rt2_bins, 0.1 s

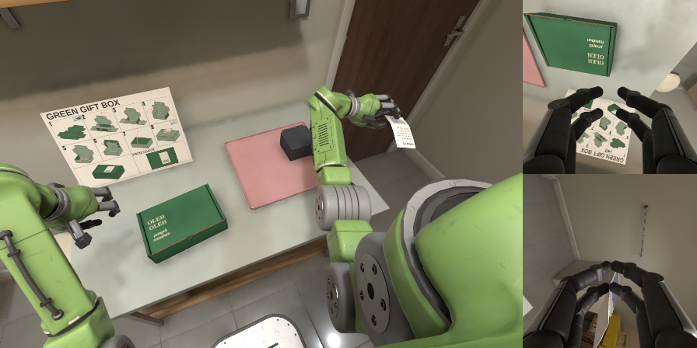R 495 -637 292, -18 -93 -31, -6 -30 95, 0, tips 18 -4 146, 18 9 146, -18 6 146, -18 -7 146. L 503 219 264, 40 -7 -91, -18 97 -15, 20, tips 19 18 147, 18 -18 146, -18 -18 146, -18 18 147. Base. Head -23 53. Camera 102 -29 774, 56 -24 -80, -39 -92 0

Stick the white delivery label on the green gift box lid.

0 135 136 126 134 126 141 255 128 128 128 128 128 128 128 128 128 128 128 128 129 128 126 128 130 127 215 128 128 128 128 128 128 128 128 128 128 128 128 128 128 128 128 128
